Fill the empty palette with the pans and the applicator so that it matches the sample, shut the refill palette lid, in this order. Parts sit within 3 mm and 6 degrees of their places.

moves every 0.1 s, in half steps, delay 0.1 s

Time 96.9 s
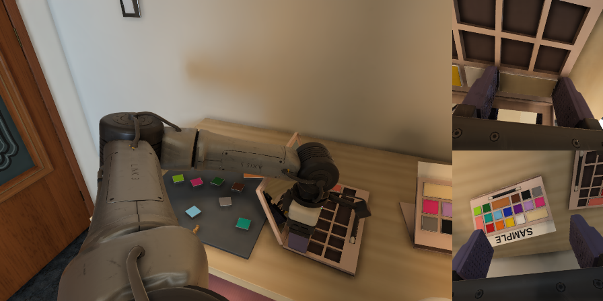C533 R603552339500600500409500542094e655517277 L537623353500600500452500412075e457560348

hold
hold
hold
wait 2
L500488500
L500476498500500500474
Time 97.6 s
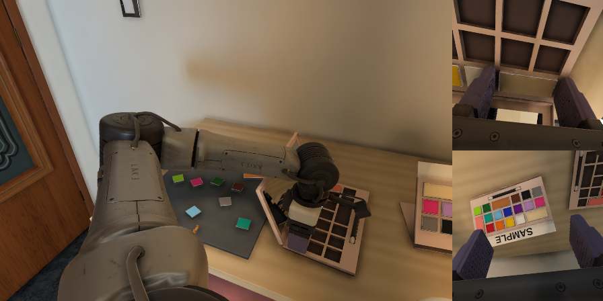C533 R603552339500600500409500542094e655517277 L537622353500600500452500412073e457560348

L496470486500502500500
L490470469500504500500
L482472444500506500500e481480494
L473476425500508500500
L460486414500510500500
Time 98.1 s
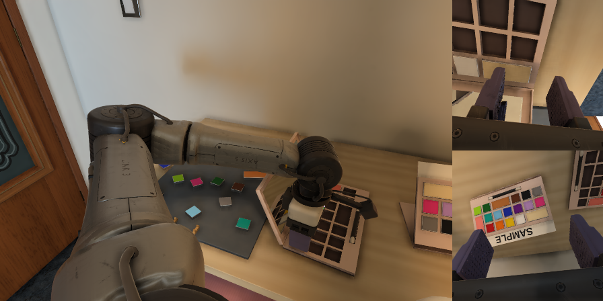C533 R603552339500600500409500542094e655517277 L533614341500600500448500415047e453555347

L446496416500510500500
L424500448498510502500
L404500491498510502500
L396500528500510500500
L401500546500510500500
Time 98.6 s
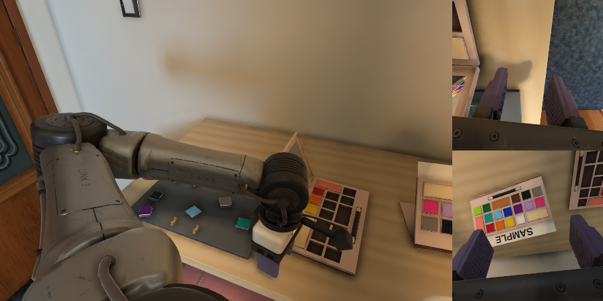C533 R603552339500600500409500542094e655517277 L512613333500600500440500420047e431555335

L408500559498510500500
L413500568500510500500
L418500576500510500500
L425500581500510502500
L432502588500510502500
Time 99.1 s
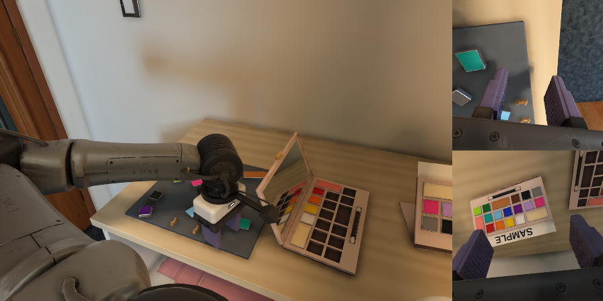C533 R603553339500600500409500542094e655517277 L489613351500600500433500426047e415553319

L440504589502510500500
L449510578502510500500
L459516565500510500500
L473518545500508502500
L483516530502506502500e505496509
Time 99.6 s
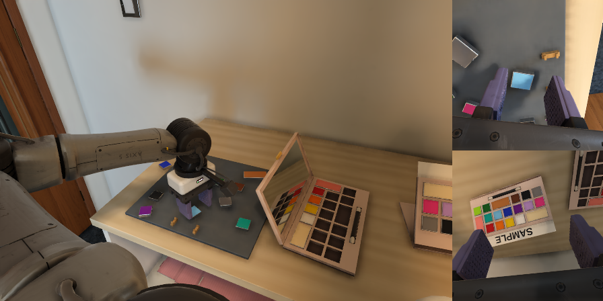C533 R603552339500600500409500542094e655517277 L476617371500600500426500432047e415553319

L492512515
hold
hold
hold
L502512498
L502524498
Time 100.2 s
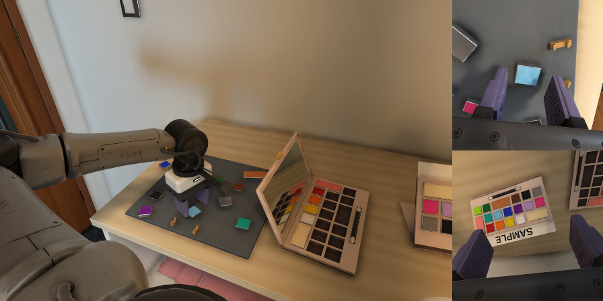C533 R603552339500600500409500542094e655517277 L475618372500600501426500433047e415553320

L502524498
L502518498498500500460
L500510500498500500460
L500504500500500498460
hold
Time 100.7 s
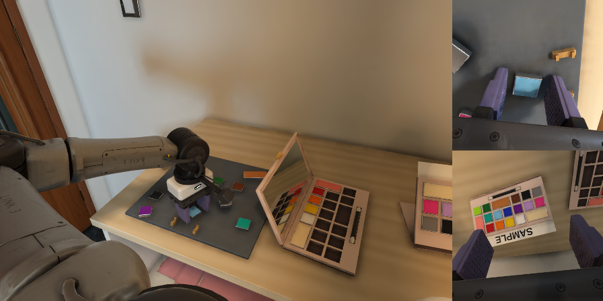C533 R603552339500600500409500542094e655517277 L475623372500600500426499433047e416554320

hold
L500500500500500500460
hold
hold
hold
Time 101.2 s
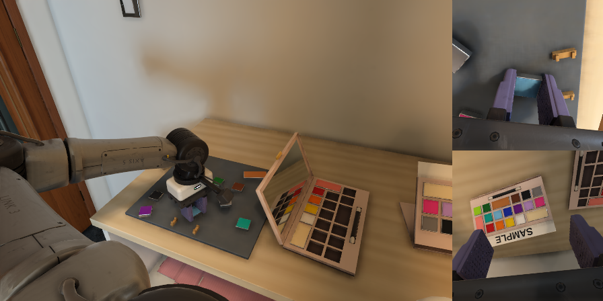C533 R603552339500600500409500542094e655517277 L475623371500600500426500433029e416554320

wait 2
L500486500
L502470498
L509466487500498500500
L517472472
L533476452500496500500
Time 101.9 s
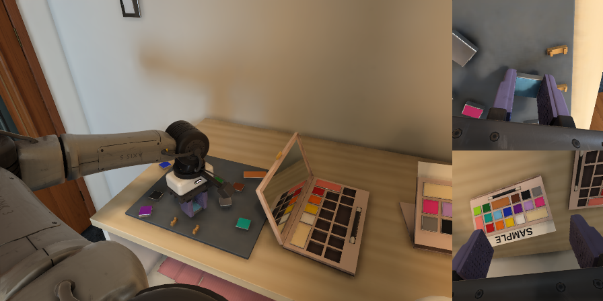C533 R603552339500600500409500542094e655517277 L477617369500600500427500432029e415552319

L543480435500494500500
L552488424500494500500
L557494417498494500500
L565498418498492500500
L570500422500492500500e528500535
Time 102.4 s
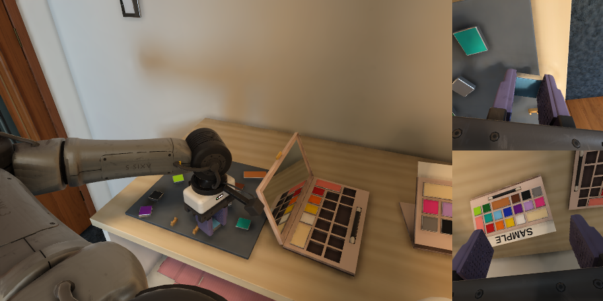C533 R603552339500600500409500542094e655517277 L491613349500600500431500428029e416553320

L576500427500492500500
L581500436500492500500
L588500444498492500500
L593500453498492498500
L598500475500492498500
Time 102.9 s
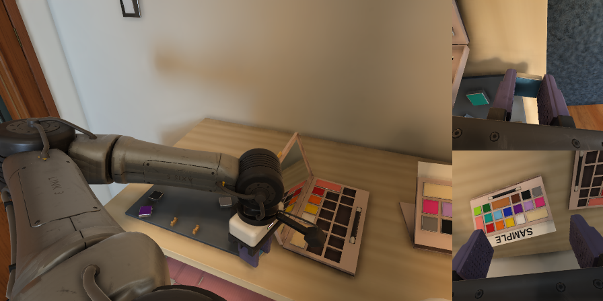C533 R603552339500600500409500542094e655517277 L514613332500600500436500423029e433555336

L599500501500492500500e602506563
L594500532500492500500e596496551
L587500557500492500500
L575500572500494500500
L566498581500494498500
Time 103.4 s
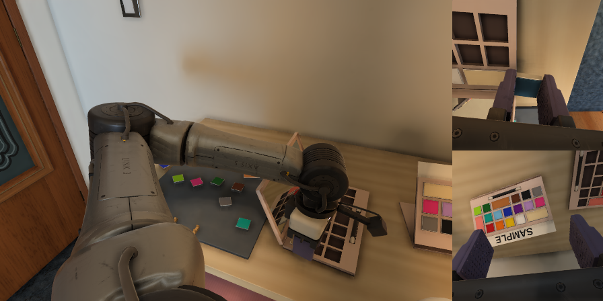C533 R603552339500600500409500542094e655517277 L538614341499600499442499419029e458556349

L558500586502492498500
L555502590502492500500
L555506590502492500500
L554508588502492500500
L545512577500494500500e553502508
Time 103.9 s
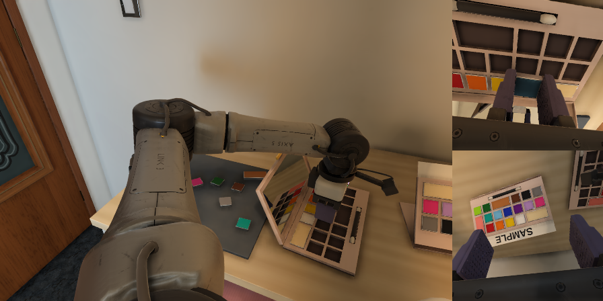C533 R603552339500600500409500542094e655517277 L554615365500600500448500414029e474557353

L536514564500496500500e551504506
L526516547502496500500e532506502
L518516530502496498500e522506501
L508512515e512508501
L501508506e502504500
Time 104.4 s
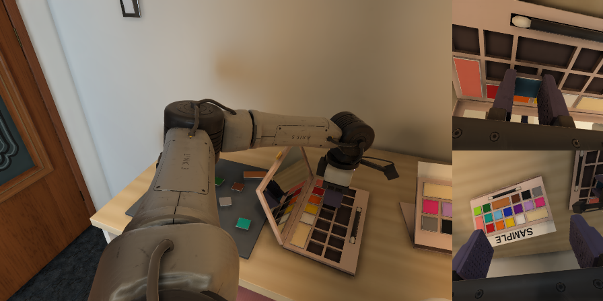C533 R603552339500600500409500542094e655517277 L560618376500600500451500413029e483558354

L498506502
L498504500
hold
hold
hold
L500506500
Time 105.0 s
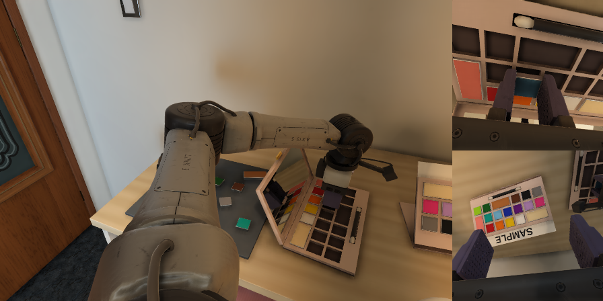C533 R603552339500600500409500542094e655517277 L560619376500600500451500413029e482559354

L500514500
L500516500
L500514500
L500508500
hold
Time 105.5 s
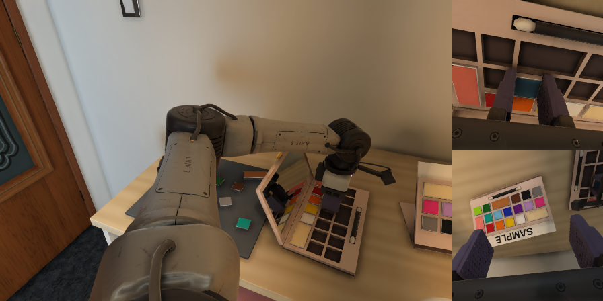C533 R603552339500600500409500542094e655517277 L560622376500600500451500413029e483560354

hold
L500504500500500502510
L500506500500500502508
hold
hold
L500500500
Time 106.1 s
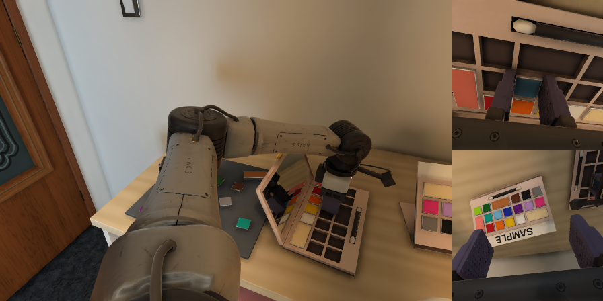C533 R603552339500600500409500542094e655517277 L560623376499600500451500413037e483561354

hold
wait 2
L500488500
L500476498500500500504
L497464494500496498500
L492456487500494498500
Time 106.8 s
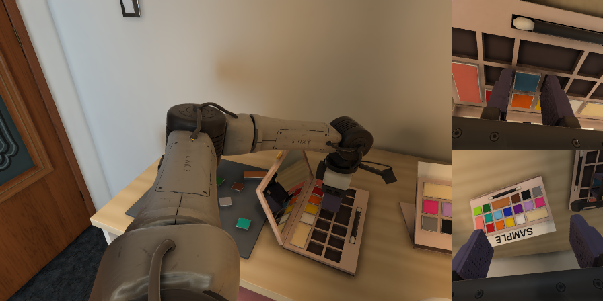C533 R603552339500600500409500542094e655517277 L560618375500600500453500412041e482559354

L483444476500494500500
L473438461500494502500
L461440440500492500500
L453450425498490500500
L446464416498490500500
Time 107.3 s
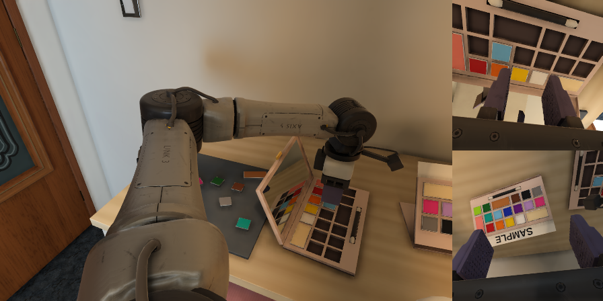C533 R603552339500600500409500542094e655517277 L552604362500600500459500409041e471551353

L446480412500488500500
L441490410500488500500e442490484
L438496412498488500500e444492482
L431500421498490502500
L422502430498490502500
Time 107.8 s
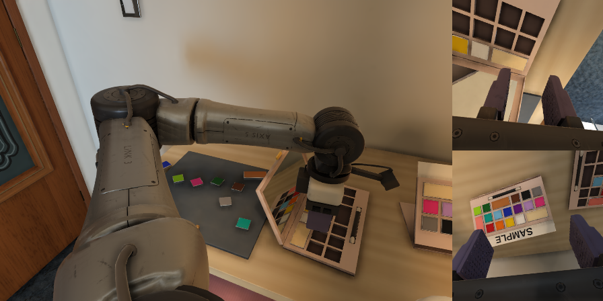C533 R603552339500600500409500542094e655517277 L536601340500600501468501405041e454549348

L410502448498488500500
L400502471498488500500
L395502498498488500500
L398500520500488500500
L402500537500490500500
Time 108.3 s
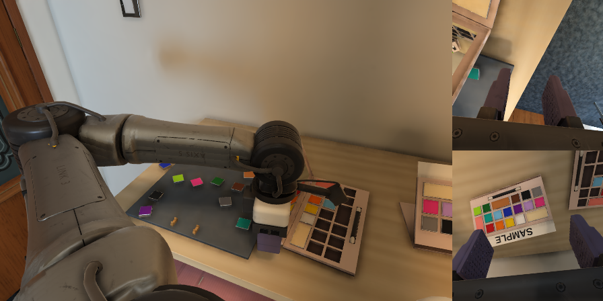C533 R603552339500600500409500542094e655517277 L509601334500600500479500402041e428550332

L405500547500490502500
L407500553500488502500
L410500555500488500500
L410500557500490500500
L408500557500490502500
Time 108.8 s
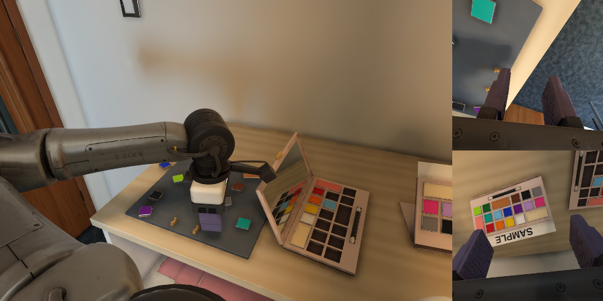C533 R603552339500600500409500542094e655517277 L484601348500600500488500401041e411550313

L410500559500488502500
L412502560500488500500
L414506560500488500500
L414512560500488500500
L420528555502490502500
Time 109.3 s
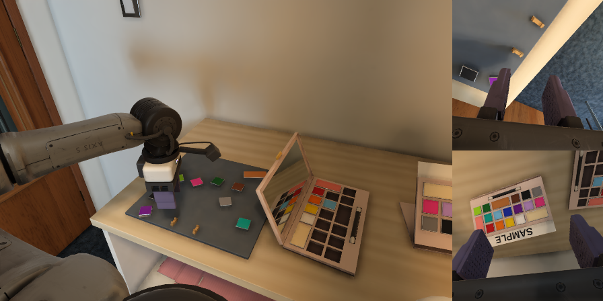C533 R603552339500600500409500542094e655517277 L460602364500600499499499400041e405550304

L427546551502490502500
L444558541500492500500
L461558529500492500500
L480548516502494502500
L489536509502494502500
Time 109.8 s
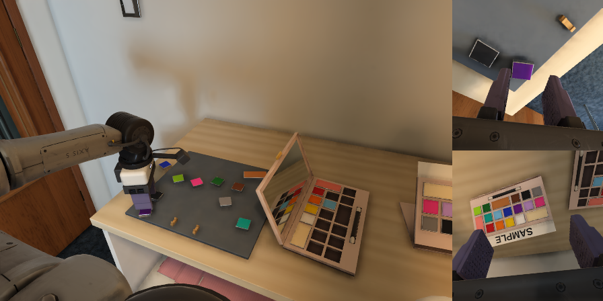C533 R603552339500600500409500542094e655517277 L447615374500600500507500400041e406551305

L496518504
hold
L502500500
hold
L500502500
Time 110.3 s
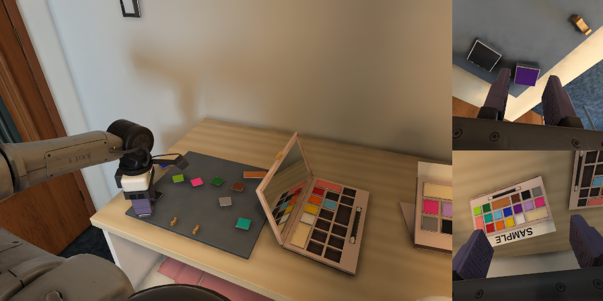C533 R603552339500600500409500542094e655517277 L446618374500600500509500400041e406551306

L498512500
L498524502
L500526500
L502520500500500500460
L500510500
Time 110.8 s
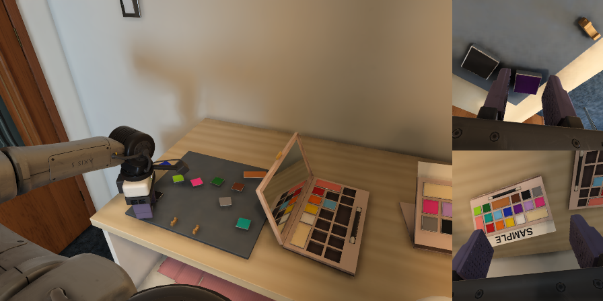C533 R603552339500600500409500542094e655517277 L446622374500600500509500400041e407552307

hold
hold
L500500500
hold
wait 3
L500486500
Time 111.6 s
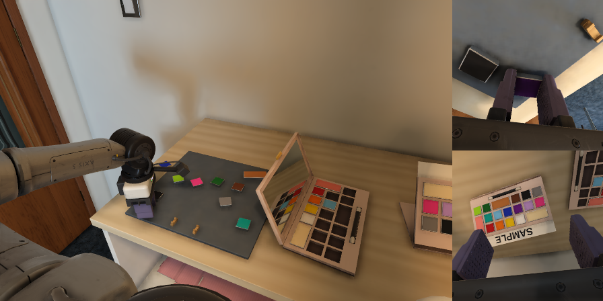C533 R603552339500600500409500542094e655517277 L446623374500600500509500400029e407552307

L502470500
L507458495500502500500
L517456488498506500500
L534450478498508500500
L550446466500508500500
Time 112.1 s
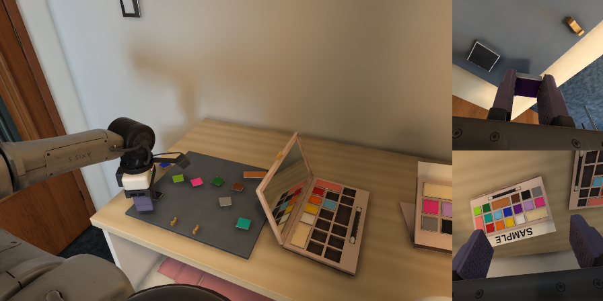C533 R603552339500600500409500542094e655517277 L449614372499600500506500400029e406551305

L569450454500510500500
L580460447500512498500
L588472444498512498500
L590480441498512500500
L592486441500514500500
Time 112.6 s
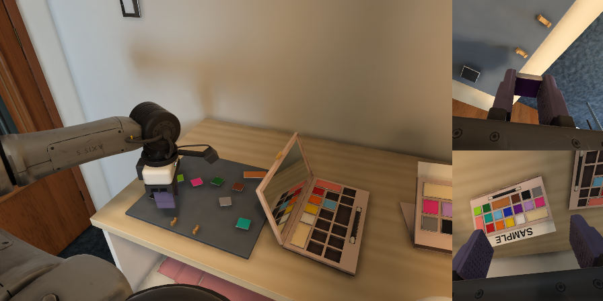C533 R603552339500600500409500542094e655517277 L469603359500600500496500400029e407550307

L594492439500514500500
L594498439498512498500
L594500441498512498500e541506560
L594500443500514500500e552504567
L595498447500514500500e565504573
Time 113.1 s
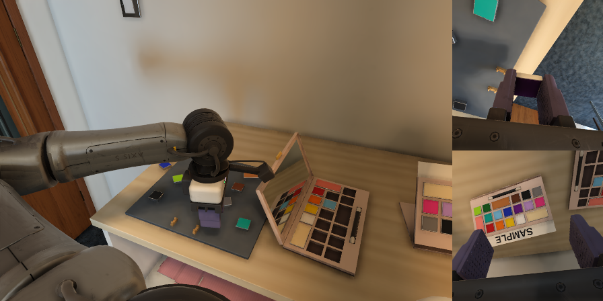C533 R603553339500600500409500542094e655517277 L494601343500600500484500401029e417552322

L597500453498512498500
L602500458500512498500
L605500470500514500500
L607500486500514500500
L602500513500512500500
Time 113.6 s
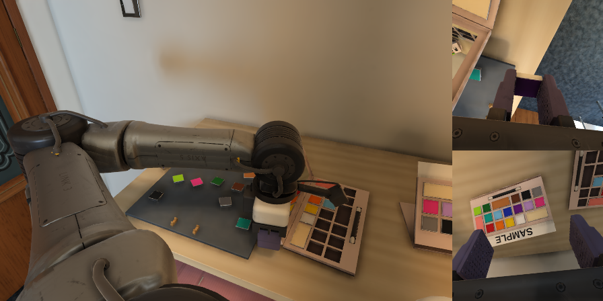C533 R603552339500600500409500542094e655517277 L521601332499600500472500404029e443555343

L595502539500512498500e596498543
L580504565500512498500
L566510583500512498500
L556530586500514500500
L549548581502514500500
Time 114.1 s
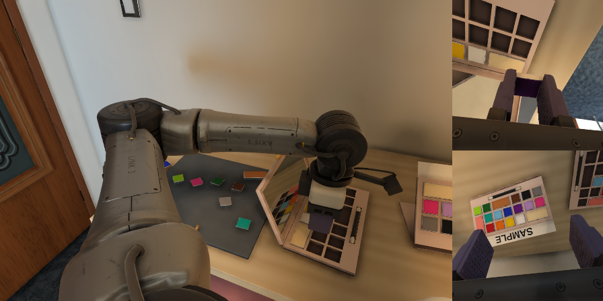C533 R603552339500600500409500542094e655517277 L543603347500600499461499408029e463557351

L537558562502512500500
L523560544500508500500
L511550529502508500500
L506538515502506498500
L501522508500504500500
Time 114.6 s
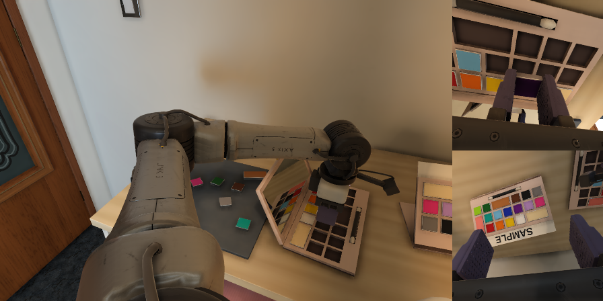C533 R603552339500600500409500542094e655517277 L551616360500600500452500412029e470563352

L500512502500502500500
L500506500
hold
L498502500
hold
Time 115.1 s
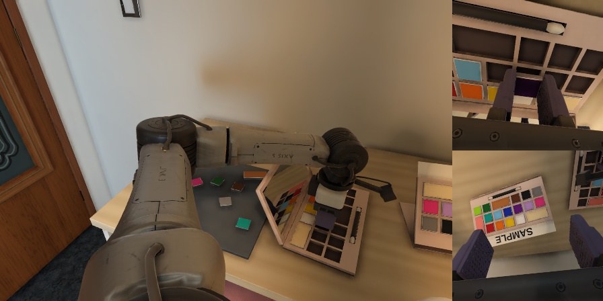C533 R603552339500600500409500542094e655517277 L551619360500600500451500413029e470564352

hold
hold
L502506500
L502512500
L500516500
L500514500
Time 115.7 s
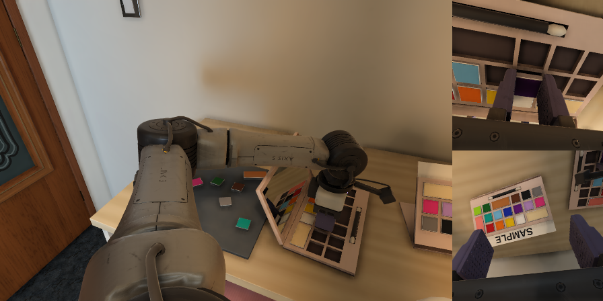C533 R603552339500600500409500542094e655517277 L551621360500600500451500413029e471565352

L500508500
hold
hold
L500504500500500500510
L500506500500500500508
hold
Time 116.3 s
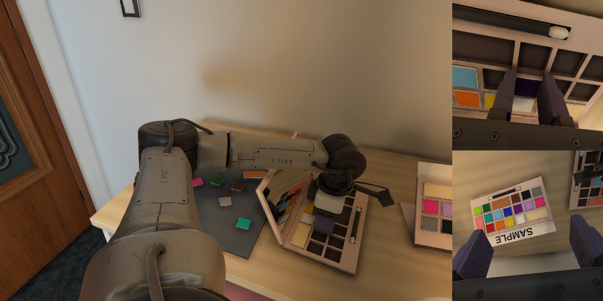C533 R603552339500600500409500542094e655517277 L551623360500600500451500413029e471566351

hold
hold
hold
hold
L500488500
L500476500500500500504
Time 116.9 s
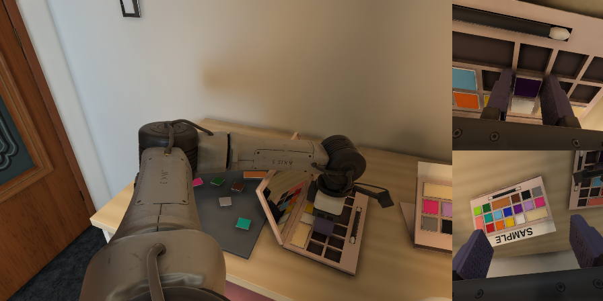C533 R603552339500600500409500542094e655517277 L551622360500600500451500413037e471566351

L498462502500502500500
L494452503500506500500
L489432507500510500500
L481416510500512500500e478452501
L472404515500512500500
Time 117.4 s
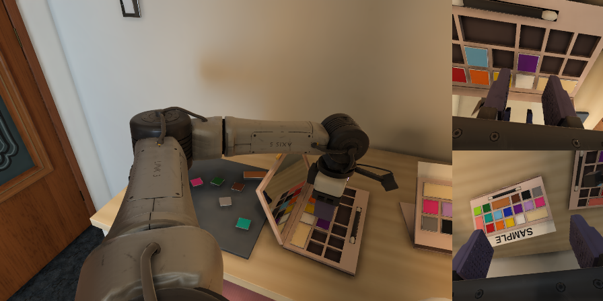C533 R603552339500600500409500542094e655517277 L549607361500600500446500416041e468558352

L462402520500514500500
L451406526498516500500
L439414531498516500500
L428426538500516502500
L418442544500514502500
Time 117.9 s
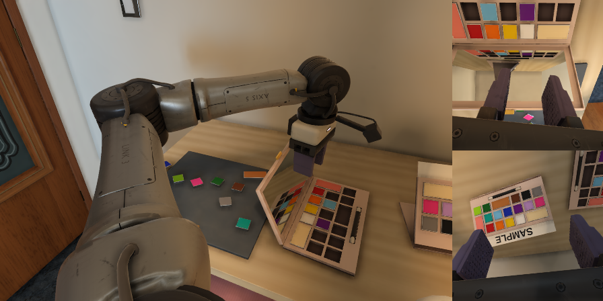C533 R603552339500600500409500542094e655517277 L535583369500600500434500425041e456547349

L411458548500514500500
L405472551500516500500
L401486552500516500500e442496470
L401498552500516500500e446496470
L403512551500514500500
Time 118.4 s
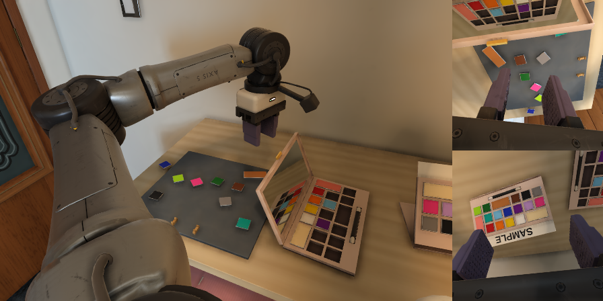C533 R603552339500600500409500542094e655517277 L509576382500600500424500435041e440545341

L405524551500514502500
L409542549500516502500
L414554544502516500500
L424570539502516500500
L435582534500516500500
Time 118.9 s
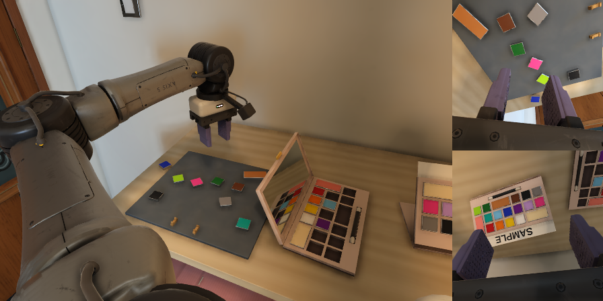C533 R603552339500600500409500542094e655517277 L485588395500600500416500446041e431549334

L449594526500514500500
L458600521500514502500
L472592515500514502500
L485578510502512500500
L493558505502510500500e504510504
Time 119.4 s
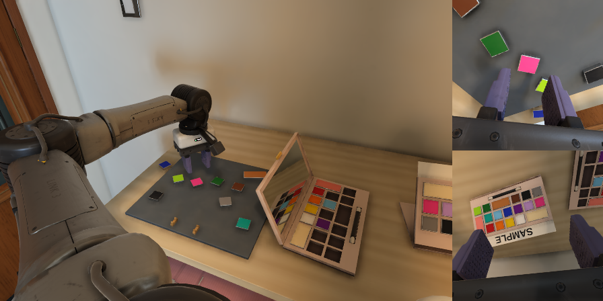C533 R603552339500600500409500542094e655517277 L476612400500600500409500458041e429557333

L494538503500508500500
L498516502
L498506500
hold
hold
L502512498
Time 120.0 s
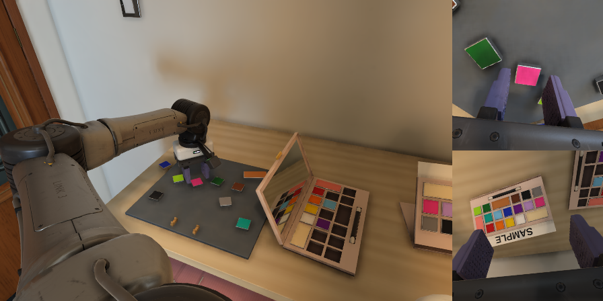C533 R603552339500600500409500542094e655517277 L475618400500600500408500461041e430557334

L502524498
L502524498
L500518498500500500460
L500510500
L500506500
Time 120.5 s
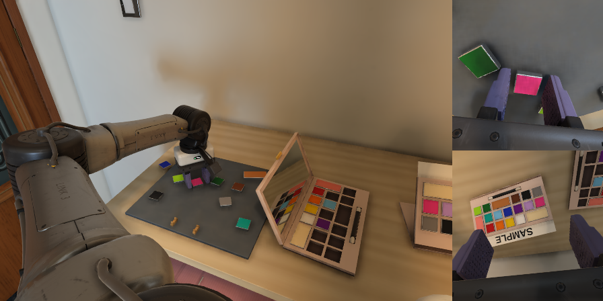C533 R603552339500600500409500542094e655517277 L475623400500600500408500461037e430559334

hold
hold
hold
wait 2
L500484500
L502470498
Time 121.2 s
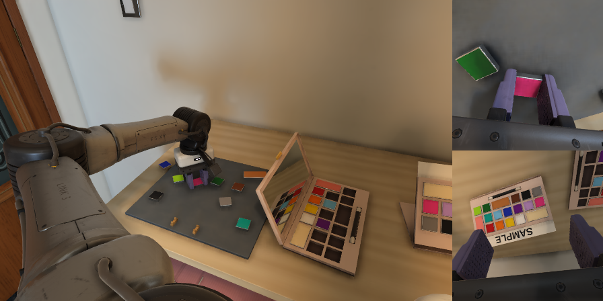C533 R603552339500600500409500542094e655517277 L475622400500600500408500461029e430559334

L506468485500498500500
L510474465500494500500
L519480441500490500500
L525482423500486500500
L530486410500484500500
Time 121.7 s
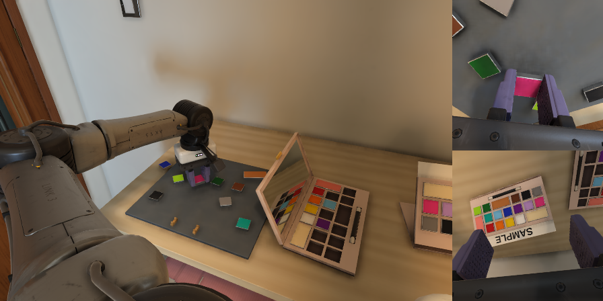C533 R603552339500600500409500542094e655517277 L478615391500600500410500456029e424556329

L533492402498484500500
L537496397498484500500
L536498395500484498500
L539500397500484498500
L543502399498482500500
